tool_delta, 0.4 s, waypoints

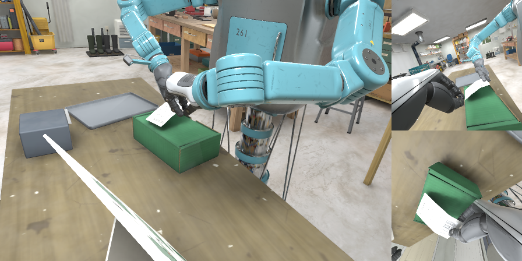R -24 279 716, 54 4 -84, 23 95 20, 0, tips 16 41 124, 18 51 126, 6 45 63. L -10 235 550, -2 83 56, 81 34 -48, 0, tips 15 -42 124, 22 -51 125, 4 -50 125. Base. Camera 404, 3 46 89, 100 -6 0

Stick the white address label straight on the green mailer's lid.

R501506501496500522500t503509497i501490496m500500500 L500500499500499499500t501498499i499503499m500500500 B500500500
